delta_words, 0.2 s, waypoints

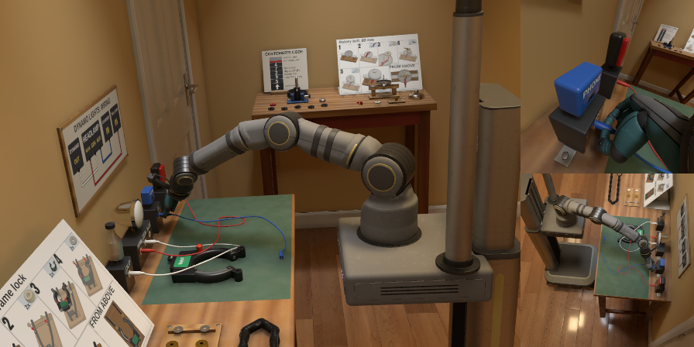R -338 701 1559, -50 86 -7, 10 14 98, 0, tips 13 30 90, 16 47 92, 5 38 53. Base. Camera 738, -3 35 94, 100 8 0

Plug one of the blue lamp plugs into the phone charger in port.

R right 3 tipaway 0 open 1t506522486i505479483m500500500 B500500500
